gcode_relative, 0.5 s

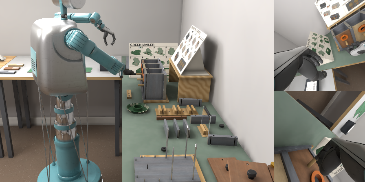R 585 119 99, 95 -16 -25, 3 89 -45, 0, tips 21 44 80, 17 49 125, 6 43 74. L 458 310 303, 0 0 -100, -100 0 0, 29, tips 15 -25 124, 24 -68 125, 6 -69 125. Base. Camera -421 -1787 788, 44 82 -36, 88 -47 2

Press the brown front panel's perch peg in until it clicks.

T1 G91 G1 X1.1 Y-1.4 Z-1.7
T2 G91 G1 X0.0 Y0.0 Z0.0 A0.0 B0.0 C0.0 S28.4
